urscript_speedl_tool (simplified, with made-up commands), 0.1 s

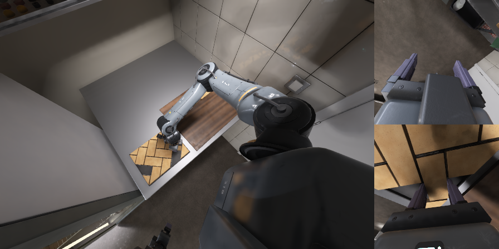R -75 812 192, 0 100 0, 9 0 100, 51. L -117 805 -279, 0 100 0, 43 0 90, 94. Base. Head -64 67. Camera 842, 0 92 39, 100 0 0

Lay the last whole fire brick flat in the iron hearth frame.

right: speedl(in_tool([0.000, 0.000, 0.000, 0.00, 0.00, 0.00]), a=5)
right: rq_move(72)
left: speedl(in_tool([0.000, 0.000, 0.000, 0.00, 0.00, 0.00]), a=5)
left: rq_move(0)
set_base([0.000, 0.000, 0.00])
set_head([0.00, 0.00])
